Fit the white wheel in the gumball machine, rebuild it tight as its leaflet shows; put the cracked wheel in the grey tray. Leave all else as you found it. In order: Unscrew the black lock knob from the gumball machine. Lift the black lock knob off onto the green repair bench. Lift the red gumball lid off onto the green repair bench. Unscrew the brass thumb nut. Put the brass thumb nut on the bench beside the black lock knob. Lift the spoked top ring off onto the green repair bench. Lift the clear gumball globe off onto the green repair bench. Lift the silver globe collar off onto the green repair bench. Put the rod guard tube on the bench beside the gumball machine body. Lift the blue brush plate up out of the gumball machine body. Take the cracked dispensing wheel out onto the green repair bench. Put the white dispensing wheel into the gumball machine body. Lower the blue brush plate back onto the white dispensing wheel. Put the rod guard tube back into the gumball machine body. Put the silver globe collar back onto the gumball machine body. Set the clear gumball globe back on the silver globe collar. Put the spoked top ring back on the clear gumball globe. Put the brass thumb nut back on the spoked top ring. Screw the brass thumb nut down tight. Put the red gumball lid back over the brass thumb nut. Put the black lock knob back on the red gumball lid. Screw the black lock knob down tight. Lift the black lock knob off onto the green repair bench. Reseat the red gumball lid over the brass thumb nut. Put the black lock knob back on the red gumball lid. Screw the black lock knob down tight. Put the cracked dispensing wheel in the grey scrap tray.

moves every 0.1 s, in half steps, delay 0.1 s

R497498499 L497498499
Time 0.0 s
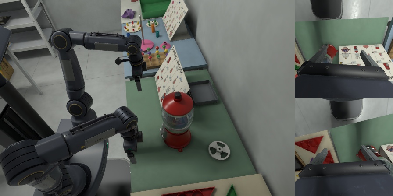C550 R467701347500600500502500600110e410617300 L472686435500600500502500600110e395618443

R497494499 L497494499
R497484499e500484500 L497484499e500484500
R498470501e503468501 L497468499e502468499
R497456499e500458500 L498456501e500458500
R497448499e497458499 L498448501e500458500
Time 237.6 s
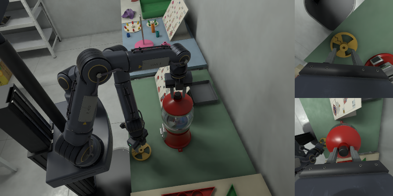C550 R518676398500600500598500522040e450597363 L465752375500600500564500577048e455625412

R497498499500388500500
R498498501500390500500
R498498501500390500500
R498498501500388500500
R496500501500390500500
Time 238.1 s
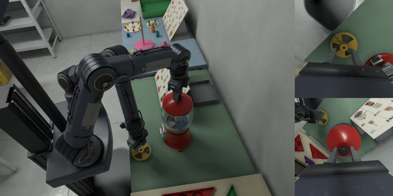C550 R518676397500600500530500595040e454597355 L465752375500600500564500577048e455625412

R496500501500388500500
R496498499500388500500
R497498499498390501500
R498498501498390501500
R499500503500388500500
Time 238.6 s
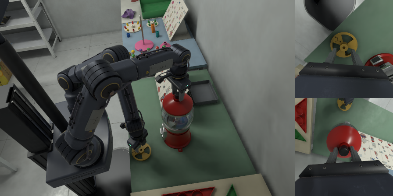C550 R518676397500600500441500581040e458598350 L465752375500600500564500577048e455625412

R496500501500388500500
R496498501500388500500
R498498501500388500500
R498498501500390500500
R498500501500388500500
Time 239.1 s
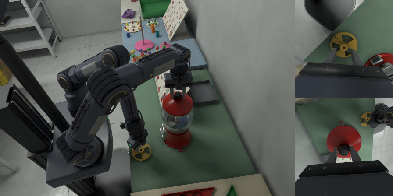C550 R518676397500600500402500478040e463601344 L465752375500600500564500577048e455625412

R498500501500390500500
R496498501500388500500
R496498501500386500500
R498498501500386500500
R498498501500390500500
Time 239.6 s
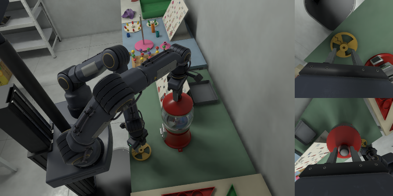C550 R518676397500600500470499405040e467604340 L465752375500600500564500577048e455625412

R498498501502398499478
R496500501502434499500
hold
R496498501
hold
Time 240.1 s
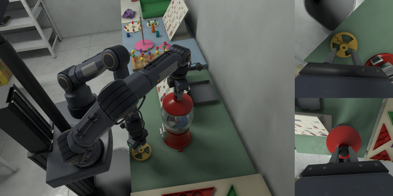C550 R518676397500600500529500404029e469605337 L465752375500600500564500577048e455625412

hold
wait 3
R496498501500546500500
R496498501500594500500
R496498501500610500500
R496498501500612500500e483486525
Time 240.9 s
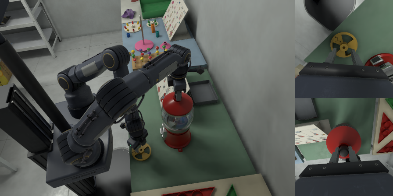C550 R518676397500600500485500401029e466603339 L465752375500600500564500577048e455625412

R496498501500612500500
R497498503500612500500
R497498503500614500500
R497498503500612500500
R497498503500610500500
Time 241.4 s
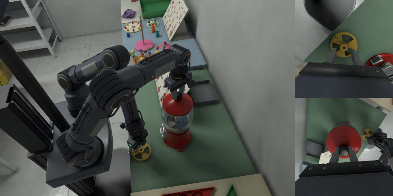C550 R518676397500600500407500464029e462600345 L465752375500600500564500577048e455625412

R497498503500610500500
R499498503500612500500
R499498503500612500500
R499498503500612500500
R499498504500612500500
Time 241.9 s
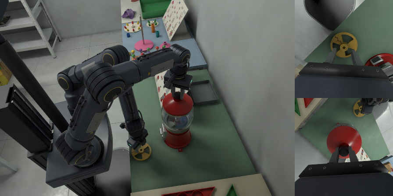C550 R518676397500600500421501562029e458598350 L465752375500600500564500577048e455625412

R499498503502612499500
R499498503502612499500
R501498502502614499500
R501498502502612499500
R501498502502610499500
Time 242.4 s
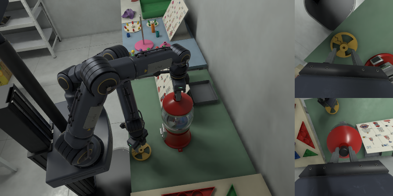C550 R518676397500600500515501599029e454597356 L465752375500600500564500577048e455625412

R501498502501610497500
R501498502501614497500
R500498500501610497500
R500498500499610498500
R500498500499612498500
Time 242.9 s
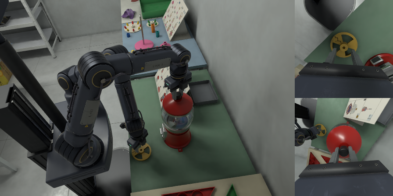C550 R518676397499600500593501537029e450597363 L465752375500600500564500577048e455625412

R500498500499612498500e482506535
R498500501499612498500
R498500501499610498500
R498498501499604498511
R498498501499566498500
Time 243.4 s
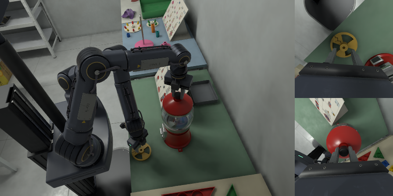C550 R518676397499600500579501439029e446599371 L465752375500600500564500577048e455625412

R498498501499514498500
R497500499499456498500
R497500499497412499500
R497498499500394500500
R498498501500390500500
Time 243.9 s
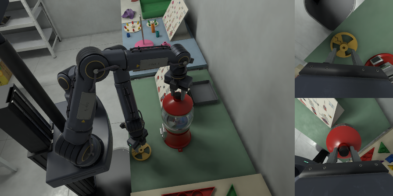C550 R518676398500600500592500460040e448598368 L465752375500600500564500577048e455625412

R497498499500390500500
R496498501500390500500
R498498501500390500500
R498498501500392500500
R498498501500390500500
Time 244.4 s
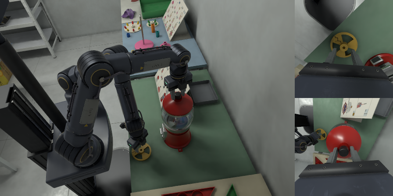C550 R518676397500600500581500558040e452597360 L465752375500600500564500577048e455625412

R496498501500392500500
R496498499500390500500
R496500499500392500500
R498500501500392500500
R498498501500398500479
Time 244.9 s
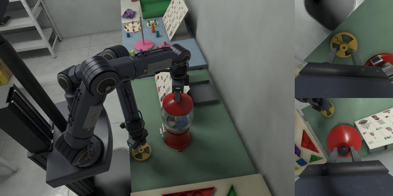C550 R518676397500600500503500600040e455597354 L465752375500600500564500577048e454625412

R498498501500438500500
R498498501500478500500
hold
hold
hold
